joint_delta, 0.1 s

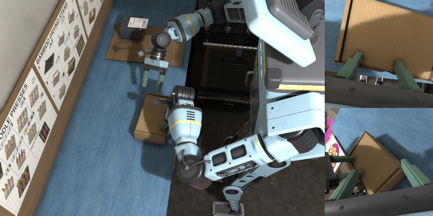R joints 58 40 -65 88 99 -52 -18, 489 -103 932, 10 75 -65, 75 -49 -45, 90. L joints 59 19 -80 104 36 -90 76, 409 26 878, 34 -2 -94, -7 -100 0, 70. Torso joints 520. Base. Camera 300 745 2048, 9 -55 -83, -99 -14 -1

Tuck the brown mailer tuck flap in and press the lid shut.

R537587456620378508526500 L502500501501501498500500 B500500500
